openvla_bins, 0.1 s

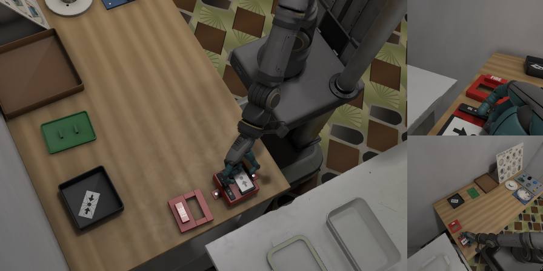R 97 109 1278, 20 84 50, -87 39 -31, 28, tips 13 11 90, 13 67 92, 5 36 62. Base. Camera 1232, 10 -43 -90

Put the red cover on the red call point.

128 124 127 128 129 128 91 128 128 128 128 128 128 128 128 128 128 128 128
